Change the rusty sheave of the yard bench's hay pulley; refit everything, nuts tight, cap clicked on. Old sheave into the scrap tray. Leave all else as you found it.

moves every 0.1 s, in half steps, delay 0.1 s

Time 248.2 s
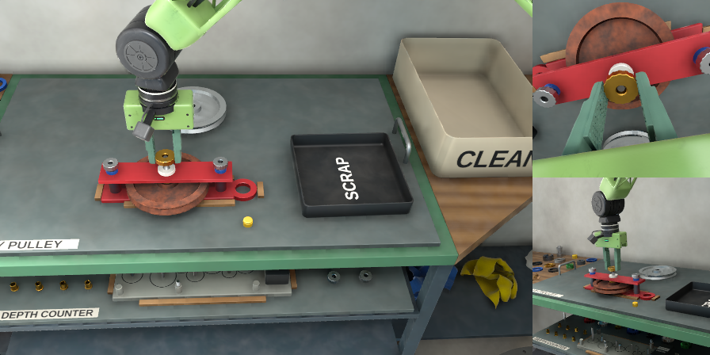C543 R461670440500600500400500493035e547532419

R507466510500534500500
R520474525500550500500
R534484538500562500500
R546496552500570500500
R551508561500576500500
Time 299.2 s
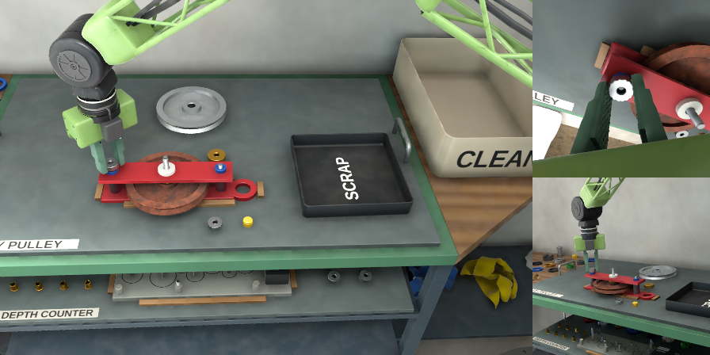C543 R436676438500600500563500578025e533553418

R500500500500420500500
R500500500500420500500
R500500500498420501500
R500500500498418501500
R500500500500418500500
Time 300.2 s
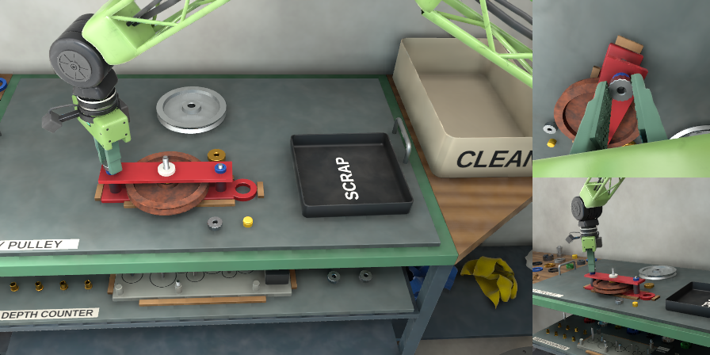C543 R436676438500600500426500567025e533553418

R500500500500420500500
R500500500500420500500
R500500500500418500500
R500500500500418500500
R500500500500420500500
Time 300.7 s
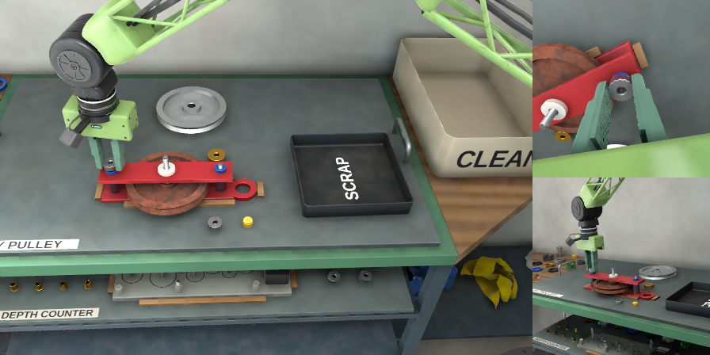C543 R437676438500600500400500497025e533553418

R500500500500420500500
R500500500500418500500
R500500500500418500500
R500500500500420500500
R500500500500420500500
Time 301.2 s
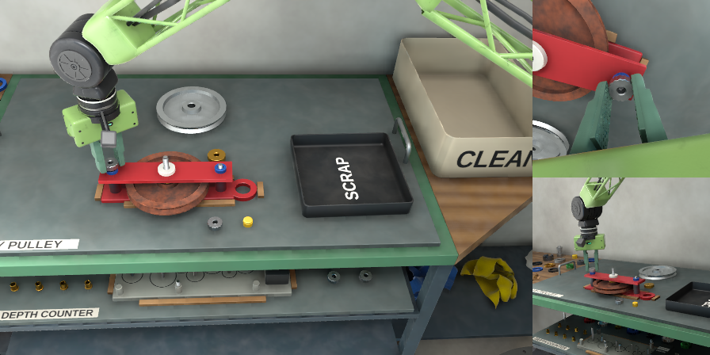C543 R437676438500600500429500429025e533553418

R500500500500438500500
R500500500500470500500
hold
hold
R500500500500500500511
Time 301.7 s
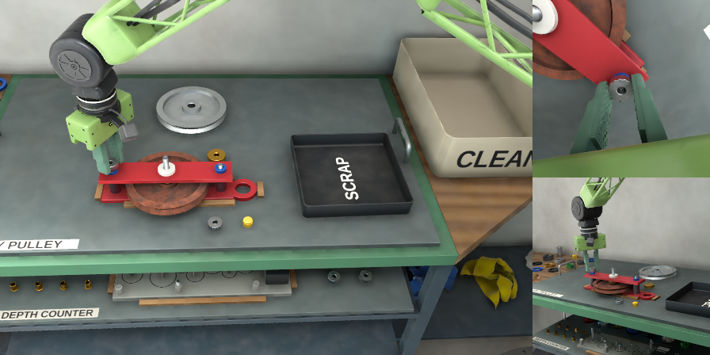C543 R437676438500600500452500412025e533553418

hold
hold
hold
R500500500500506500500
R500500500500534500500
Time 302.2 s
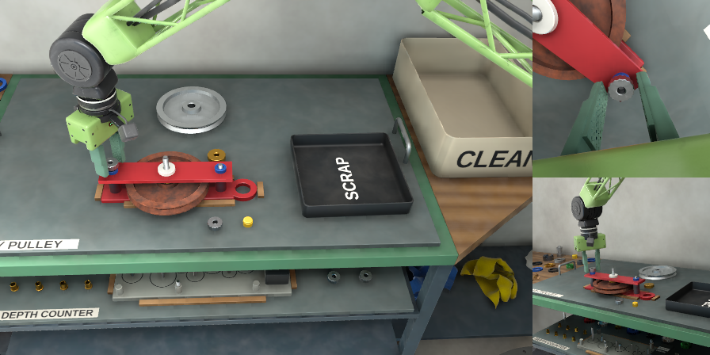C543 R437676438500600500451500413036e533553418

R500500500500566500500
R500500500500580500500
R500500500500584500500
R500500500500584500500
R500500500500584500500
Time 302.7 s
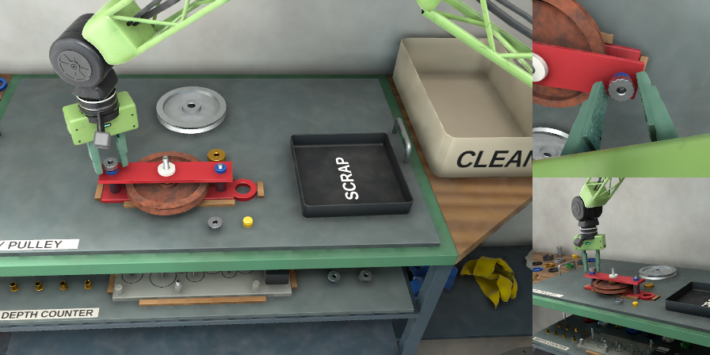C543 R437676438500600500406500466036e533553418

R500500500500582500500
R500500500500582500500
R500500500500582500500
R500500500500582500500
R500500500500582500500
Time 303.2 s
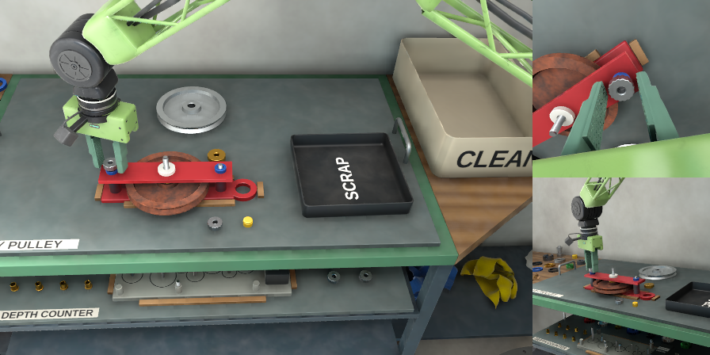C543 R437676438500600500409500541036e533553418

R500500500500582500500
R500500500500582500500
R500500500500582500500
R500500500500584500500
R500500500500584500500
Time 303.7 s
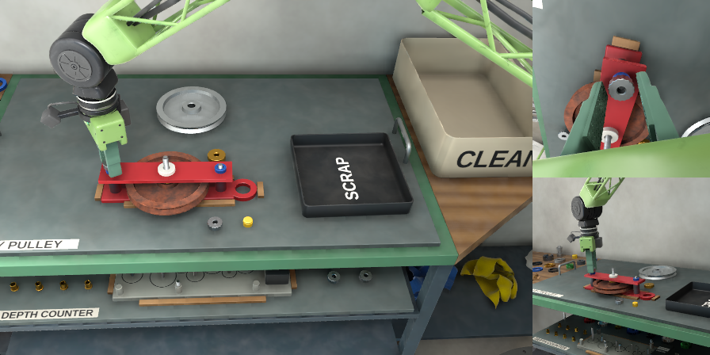C543 R437676438500600500464500593036e533553418

R500500500500582500500
R500500500498582501500
R500500500498584501500
R500500500500584500500
R500500500500582500500
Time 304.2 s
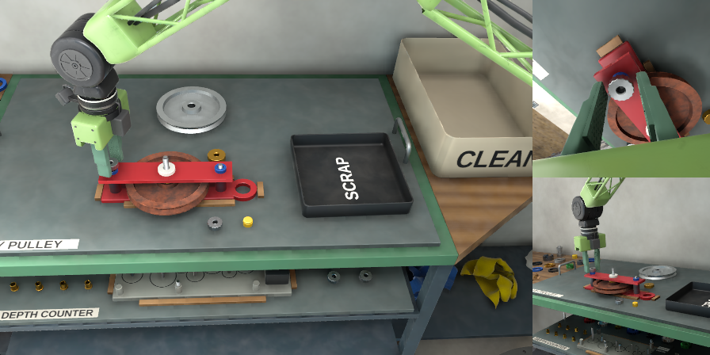C543 R437676438500600500540500591036e533552418

R500500500500582500500
R501500502500584500500
R500500500500584500500
R500500500500584500500
R500500500500584500500
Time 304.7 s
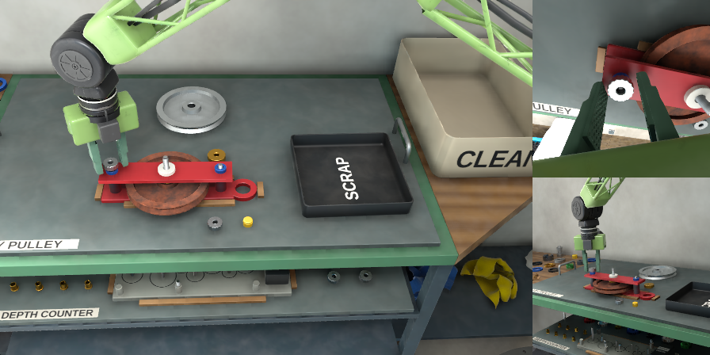C543 R437676438500600500593500536036e533552418

R500500500499582498500
R500500500500580500500
R500500500500580500500
R499500498500582500500
R500500500500584500500
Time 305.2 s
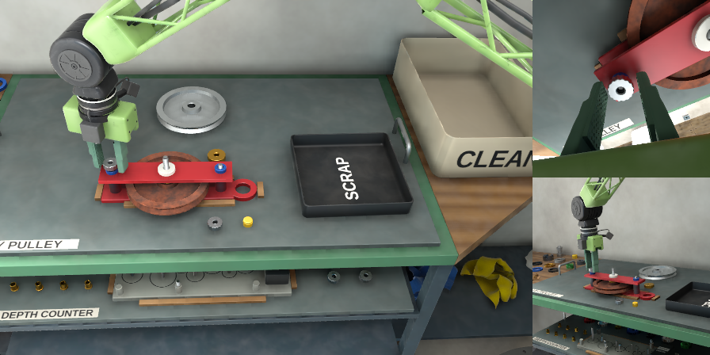C543 R436676438500600500592500462036e533553418

R500500500500584500500
R500500500500582500500
R500502500500582500500
R500500500500584500500
R500498500500584500500
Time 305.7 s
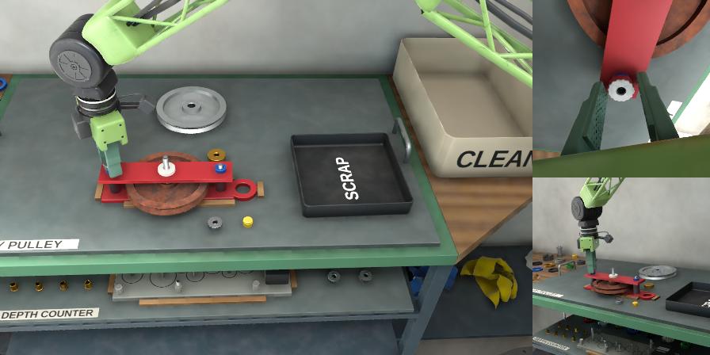C543 R437676438500600500538500408036e533553418

R500500500500568500500
R500500500500534500500
R500500500
hold
R500500500500500500464
hold
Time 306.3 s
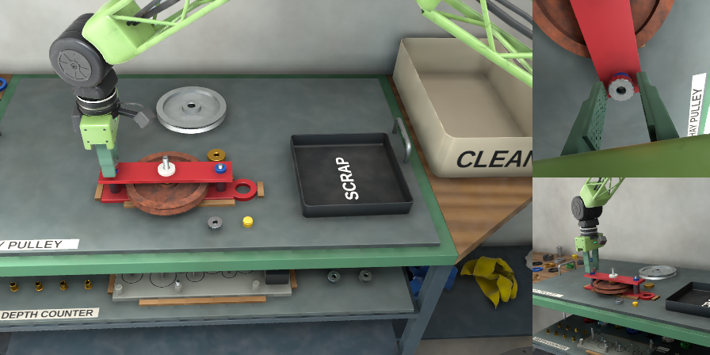C543 R437676438500600500508500400036e533553418

hold
hold
hold
hold
R500500500500484500500
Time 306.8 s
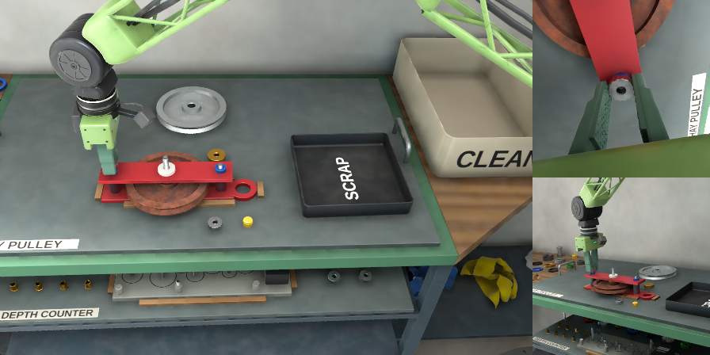C543 R436676438500600500508500400026e533553418

R500500500500452500500
R500500500500426500500
R500500500500416500500
R500500500500416500500
R500500500500418500500
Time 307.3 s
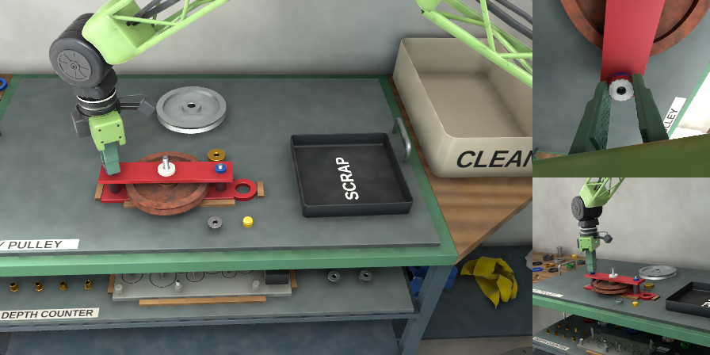C543 R437676438500600500559500420026e533553418

R500500500500418500500
R500500500500416500500
R500500500500416500500
R500500500500418500500
R500500500500420500500
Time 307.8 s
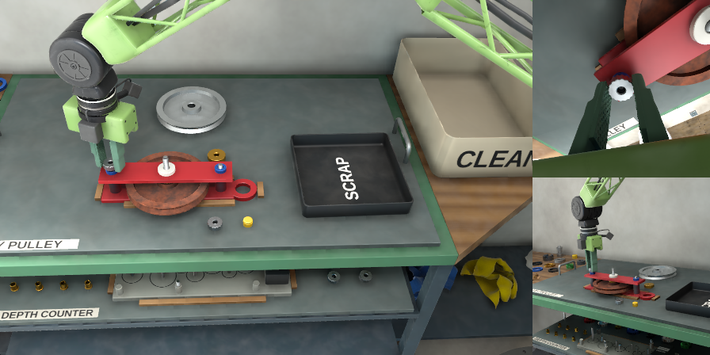C543 R437676438500600500599500484026e533553418

R500500500500418500500
R500500500500418500500
R500500500500418500500
R500500500500416500500
R500500500500416500500
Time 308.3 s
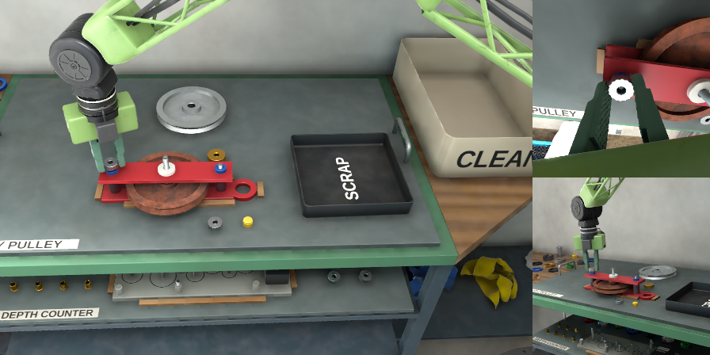C543 R437676438500600500582500557026e533553418

R500500500500416500500
R500500500500416500500
R500500500500416500500
R500500500500418500500
R500500500500418500500
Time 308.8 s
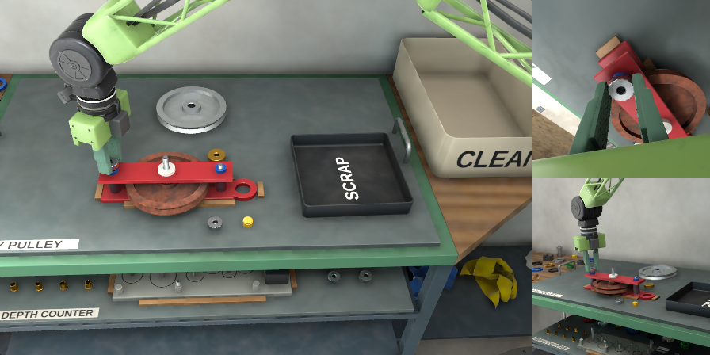C543 R437676438500600500517500599026e533553418

R500500500500416500500
R500500500500416500500
R500500500500416500500
R500500500500416500500
R500500500500418500500
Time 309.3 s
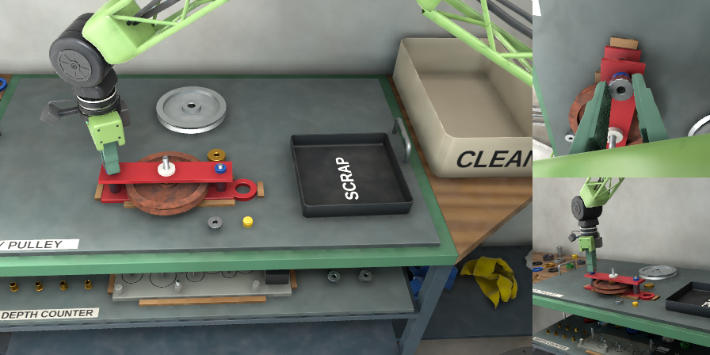C543 R437676438500600500443500582026e533553418

R500500500500418500500
R500500500500418500500
R500500500500418500500
R500500500500418500500
R500500500500418500500
